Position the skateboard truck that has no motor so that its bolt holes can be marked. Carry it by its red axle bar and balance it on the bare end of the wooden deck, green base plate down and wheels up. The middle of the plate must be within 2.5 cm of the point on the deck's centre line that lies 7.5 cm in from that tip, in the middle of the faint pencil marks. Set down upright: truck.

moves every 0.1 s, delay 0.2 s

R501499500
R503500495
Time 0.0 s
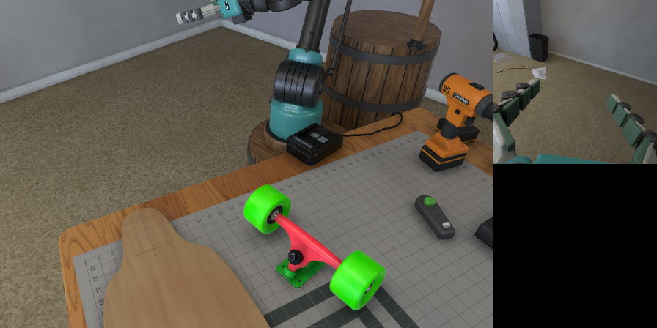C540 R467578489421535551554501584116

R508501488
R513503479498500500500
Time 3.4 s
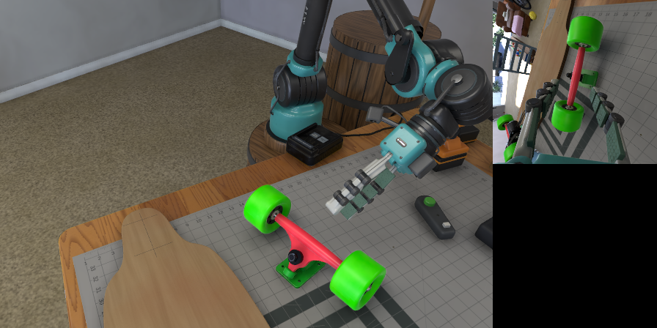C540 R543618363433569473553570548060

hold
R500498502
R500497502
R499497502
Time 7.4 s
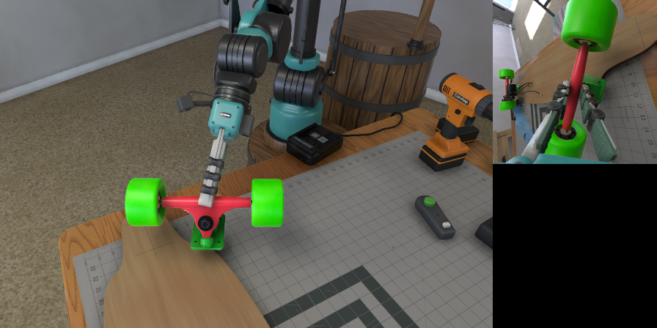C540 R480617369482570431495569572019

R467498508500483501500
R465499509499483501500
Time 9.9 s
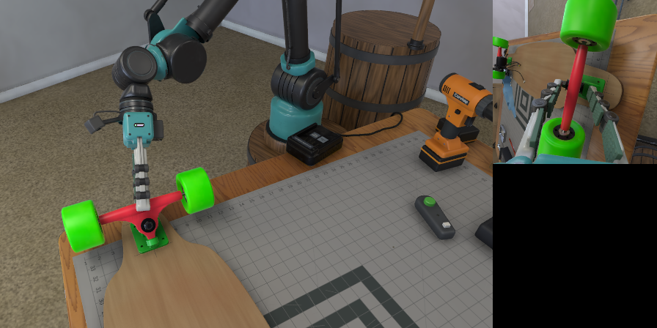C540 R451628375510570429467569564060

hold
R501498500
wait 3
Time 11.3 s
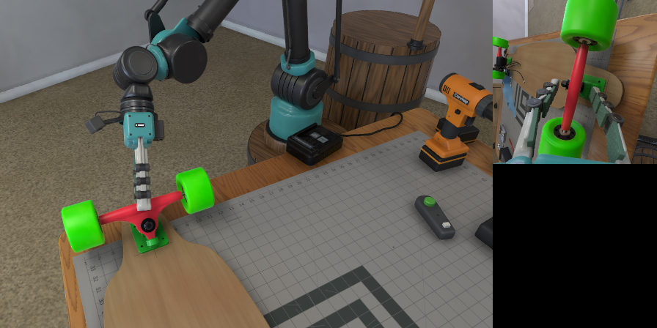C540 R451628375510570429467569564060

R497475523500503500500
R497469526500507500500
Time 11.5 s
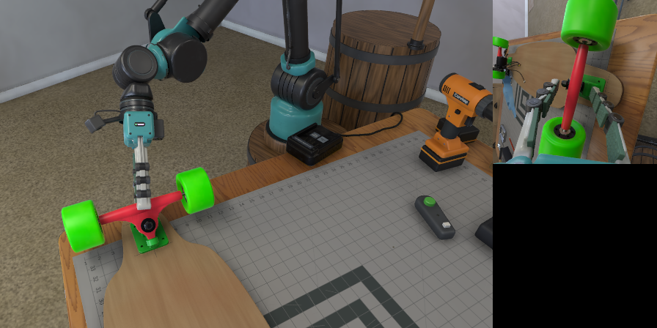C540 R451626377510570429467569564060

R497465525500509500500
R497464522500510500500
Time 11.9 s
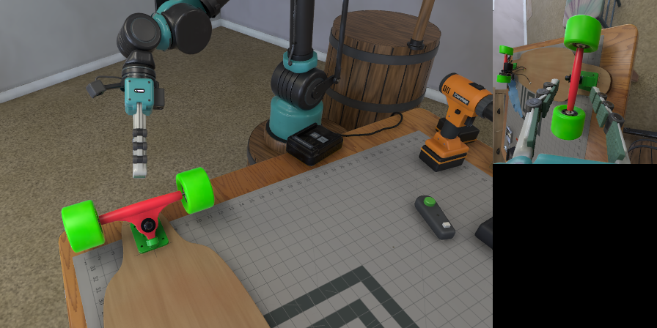C540 R449613388502570429474569567060

R500487507499503500500
R501495502
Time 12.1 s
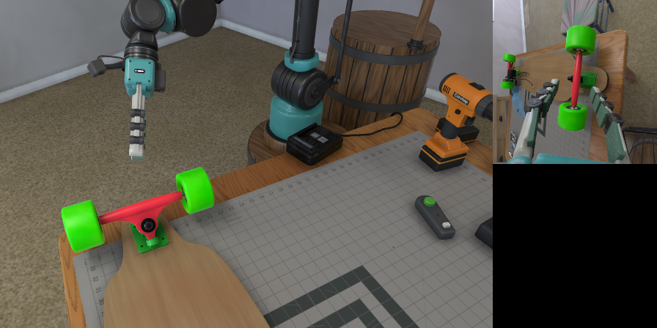C540 R448607391499570429477569569060

hold
hold
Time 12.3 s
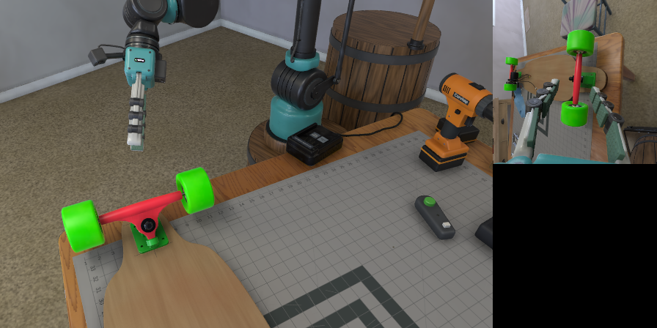C540 R448605393497570429479569569060

hold
hold
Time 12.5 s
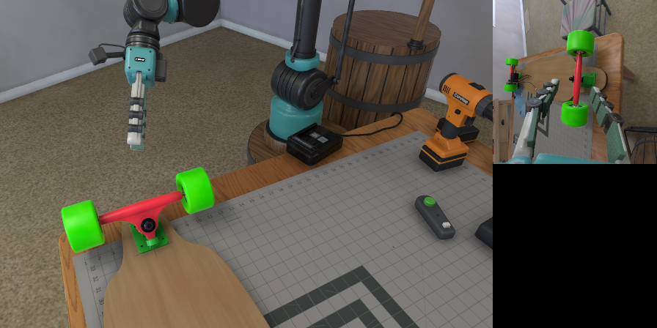C540 R448605393497570428479570569060

hold
hold
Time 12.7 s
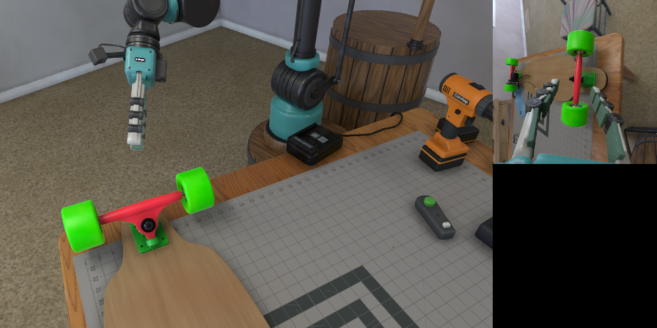C540 R448605393497570428479570569060

hold
hold
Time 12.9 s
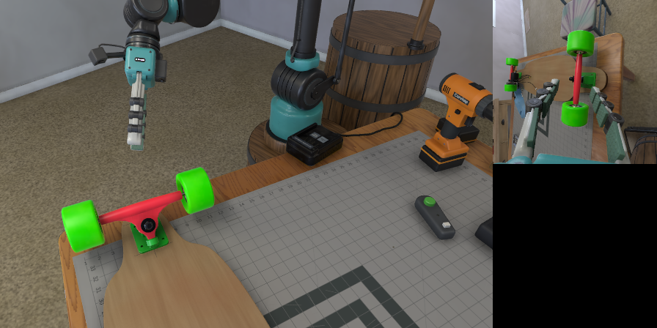C540 R448605392497570428479570569060

hold
hold
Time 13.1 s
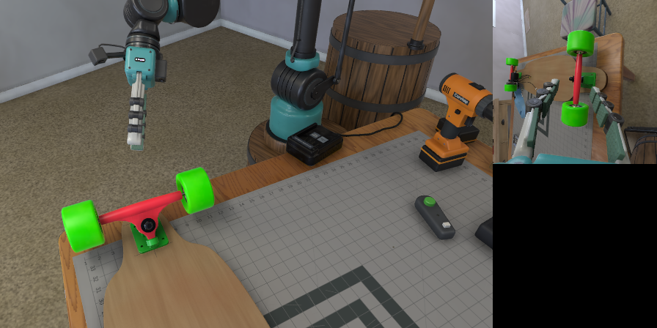C540 R448605392497570428479570569060

done
